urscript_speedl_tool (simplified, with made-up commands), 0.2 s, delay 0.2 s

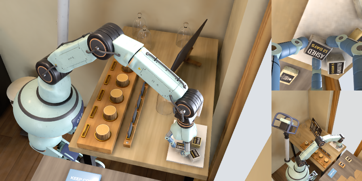R 178 984 647, 0 100 0, 96 0 -27, 37, tips 0 -25 146, 24 13 147, -23 13 147. Base. Camera 1013, 0 72 69, 100 0 0

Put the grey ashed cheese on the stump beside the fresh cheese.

speedl(in_tool([0.012, -0.013, -0.085, 0.00, 0.00, 0.00]), a=5)
rq_move(220)
set_thumb([0.000, 0.000, 0.000])
set_index([0.000, 0.000, 0.000])
set_middle([0.000, 0.000, 0.000])
set_base([0.000, 0.000, 0.00])
